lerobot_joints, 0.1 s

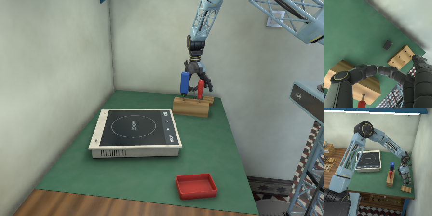R joints 17 54 -42 101 42 44 75, 504 -505 90, -8 -4 -100, -90 -43 9, 1, tips 0 -15 158, 30 99 175, 0 10 160, -30 94 176. Torso joints 561. Base. Camera 685 741 557, 0 -90 -43, -100 -2 4
{"j1.pos": 16.9, "j2.pos": 54.0, "j3.pos": -42.0, "j4.pos": 100.5, "j5.pos": 42.2, "j6.pos": 44.3, "j7.pos": 75.3, "grip.pos": 1, "thumb_x.pos": 0.0, "thumb_y.pos": -14.6, "thumb_z.pos": 158.3, "index_x.pos": 30.3, "index_y.pos": 99.5, "index_z.pos": 174.8, "middle_x.pos": 0.0, "middle_y.pos": 9.8, "middle_z.pos": 160.1, "ring_x.pos": -30.3, "ring_y.pos": 94.0, "ring_z.pos": 175.9, "t1.pos": 560.6, "forward.pos": 0.0, "left.pos": 0.0, "turn_left.pos": 0.0}

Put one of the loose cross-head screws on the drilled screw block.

{"j1.pos": 20.2, "j2.pos": 52.7, "j3.pos": -40.7, "j4.pos": 106.0, "j5.pos": 43.5, "j6.pos": 39.8, "j7.pos": 69.4, "grip.pos": 0, "thumb_x.pos": 0.0, "thumb_y.pos": -8.6, "thumb_z.pos": 154.8, "index_x.pos": 30.3, "index_y.pos": 99.9, "index_z.pos": 174.6, "middle_x.pos": 0.0, "middle_y.pos": 0.1, "middle_z.pos": 154.3, "ring_x.pos": -30.3, "ring_y.pos": 94.1, "ring_z.pos": 175.8, "t1.pos": 561.7, "forward.pos": 0.0, "left.pos": 0.0, "turn_left.pos": 0.0}
